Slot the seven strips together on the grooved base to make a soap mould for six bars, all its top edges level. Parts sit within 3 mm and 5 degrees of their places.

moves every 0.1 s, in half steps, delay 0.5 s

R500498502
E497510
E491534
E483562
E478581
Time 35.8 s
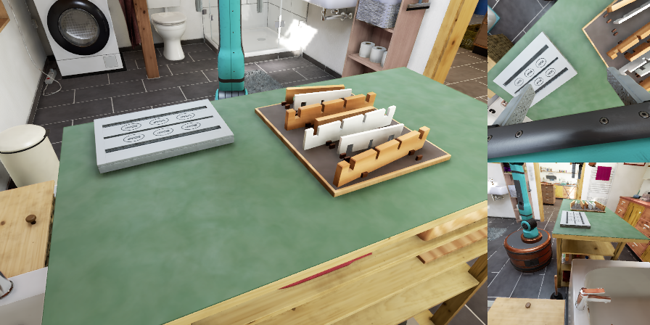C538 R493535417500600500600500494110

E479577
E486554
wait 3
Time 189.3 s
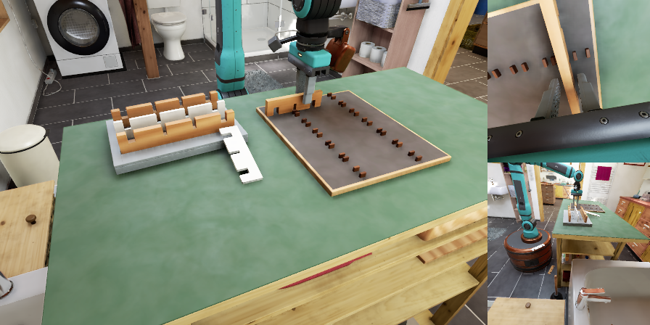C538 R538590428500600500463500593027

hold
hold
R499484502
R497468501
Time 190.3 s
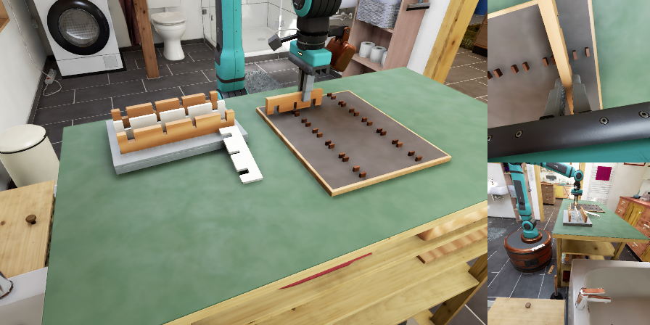C538 R538587428500600500464500593012

R391462454499540502500
R393476454499548502500
R396484455499552502500
R397490457500554502500
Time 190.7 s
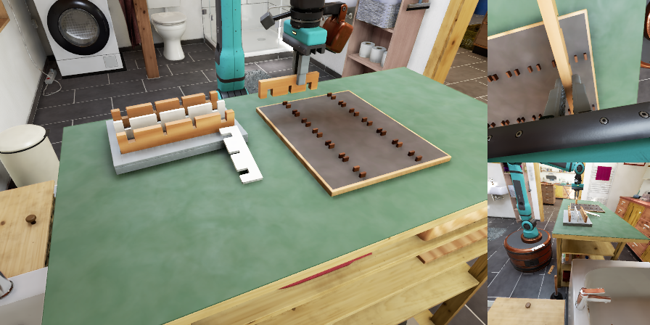C538 R530574424501600500466500594012

R397492458498556502500
R398494458498556500500
R397496457498556500500
R398498457500554500500
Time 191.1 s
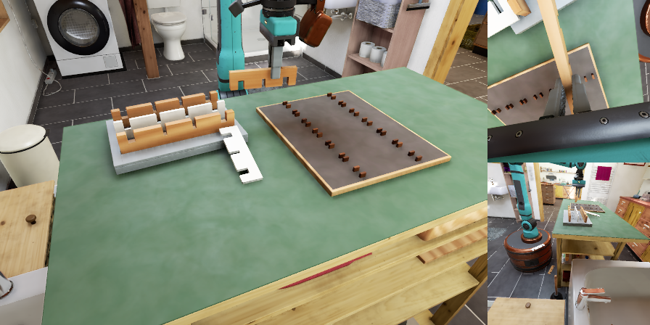C538 R514569417500600500487500599012

R398498456500554502500
R399498456500554502500
R399498458501556502500
R400496458498556501500
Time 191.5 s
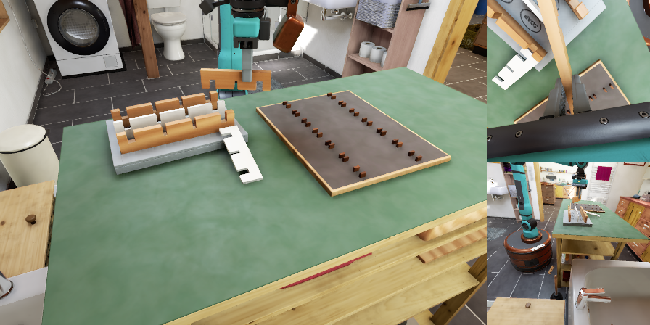C538 R499569411500600500516500599012

R400498457498556501500
R399498457498554501500
R399500458499554503500
R400500457501554502500
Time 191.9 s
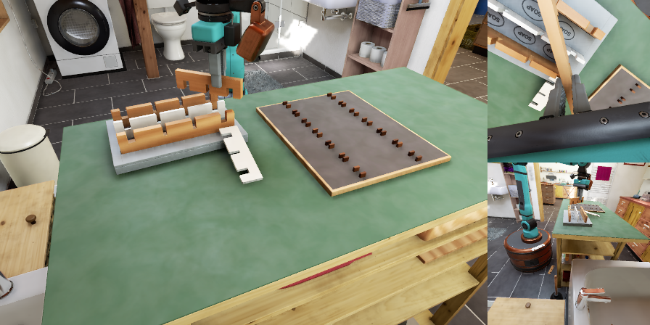C538 R483569404500600500543500590012

R399500457501554501500
R400502457500554500500
R398506457499548502500
R401510459499542502500
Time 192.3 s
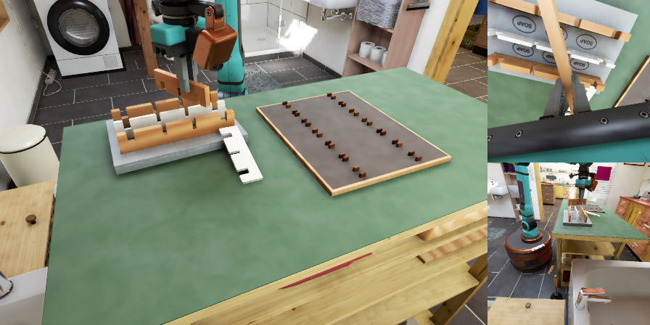C538 R470569398500600500565500576012

R416516465499528502500
R437520473
R463520484500508500500
R481518493
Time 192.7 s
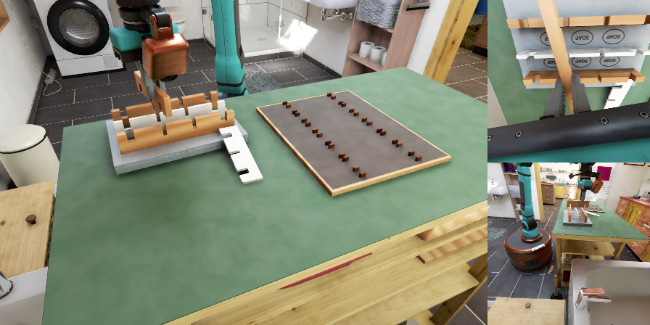C538 R453569390500600500585499552012

hold
R499504502499500502500
hold
hold
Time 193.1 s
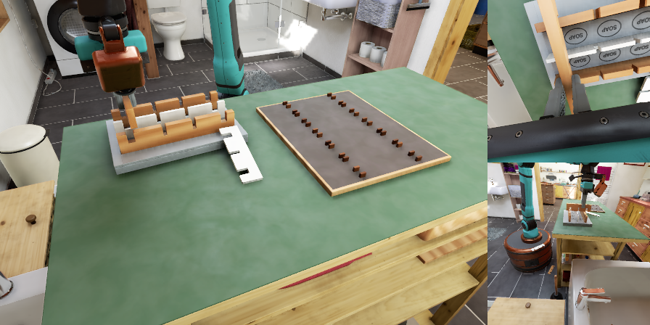C538 R442572385500600500591500541012

hold
hold
hold
R504498502
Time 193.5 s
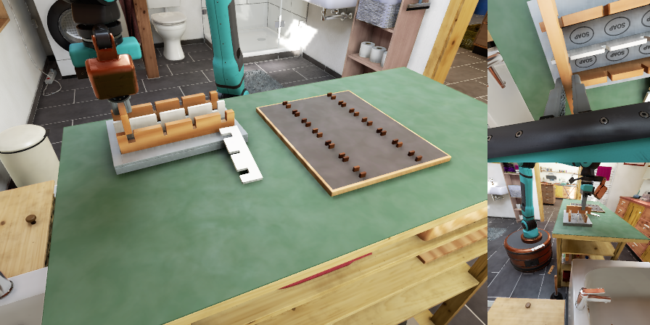C538 R441574385500600500591500541012

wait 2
R504500502
R504504502
R504508502
R502510501
R502512501
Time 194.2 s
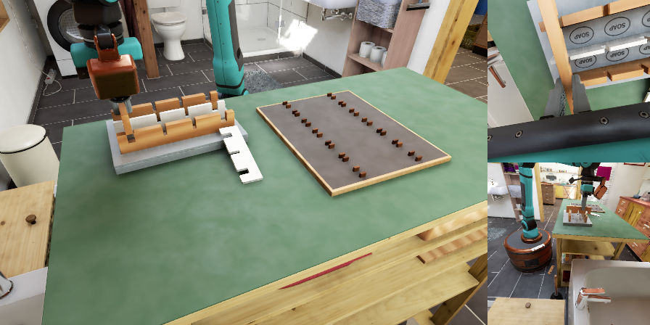C538 R441574385500600500591500541012

R502512501
R502514501
R501514503
R501514503
R501512503
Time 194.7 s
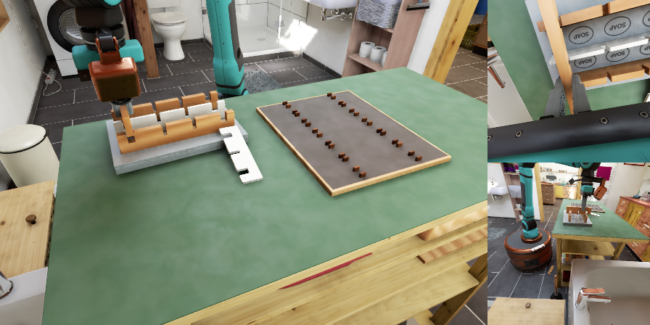C538 R441576385500600500591500541012

R501512503
R502512501
R502514501
R502512501
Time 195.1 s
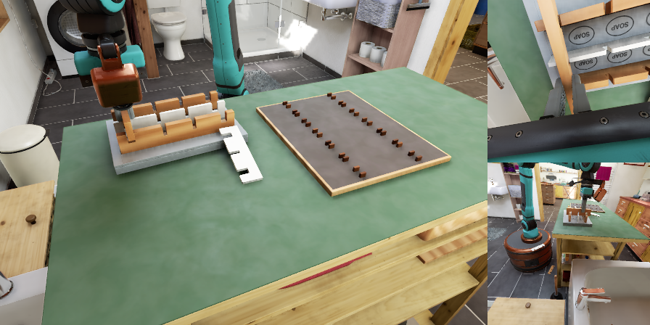C538 R441578384500600500591500541012

R501512503
R501512503
R501514503
R502514501
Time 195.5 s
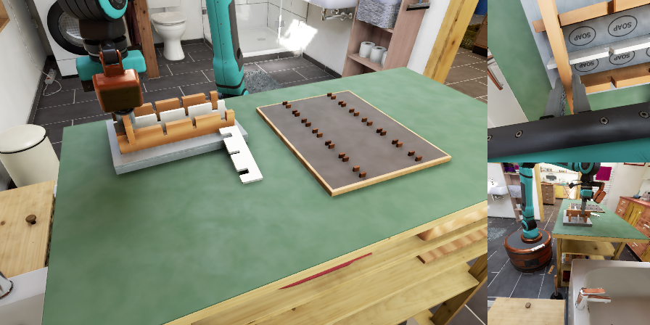C538 R441581385500600500591500541012

R501514503
R501512503
R501512503
R502510501
